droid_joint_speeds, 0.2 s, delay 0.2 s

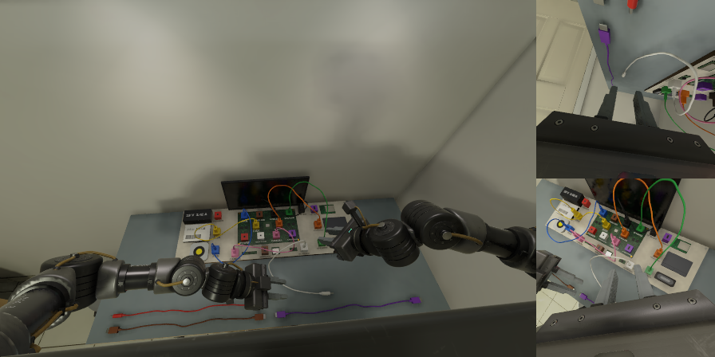R joints 30 56 -62 138 -49 -51 91, 371 -200 221, 45 38 -81, 64 -77 0, 30. L joints 36 25 -98 105 -15 -20 -145, 265 -61 101, -3 -79 -61, 100 -3 0, 29. Torso joints 918. Base. Head -5 52. Camera 125 -6 826, 61 -5 -79, -9 -100 0

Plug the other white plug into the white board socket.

[0.02, -0.02, -0.01, 0.00, -0.03, -0.01, 0.03, 0.73, -0.07, -0.48, -0.03, -0.63, 0.01, 0.18, -0.07, 0.73, 0.000, 0.000, 0.000, 0.00, 0.00, 0.00]
